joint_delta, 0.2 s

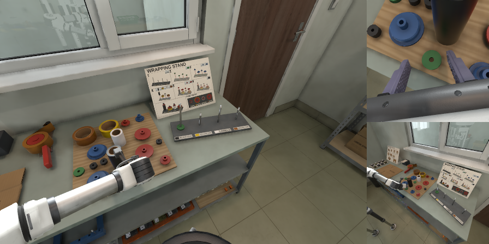R joints -105 96 113 139 142 85 65, 521 322 68, 21 61 -77, 95 -32 1, 64. Torso joints 580. Base. Camera 252 17 657, 72 15 -67, 20 -98 0

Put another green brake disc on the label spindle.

R508491516474515485504500
